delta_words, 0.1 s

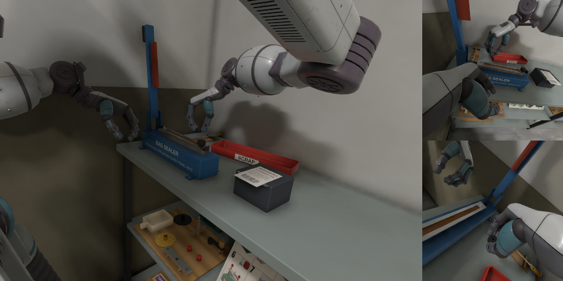R -24 225 915, 0 100 -1, -90 0 43, 18, tips 21 38 153, 34 76 155, 9 78 155. L -255 228 737, 53 70 -47, -58 -11 -81, 30, tips 21 -33 153, 30 -83 155, 6 -83 155. Base. Camera 334, 3 29 96, 99 -10 0

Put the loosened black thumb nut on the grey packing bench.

R right 1 down 50 away 1 cw 8 close 15t501513497i499495498m499493497 L away 1 open 1t500500500i500500500m500500500 B500500500
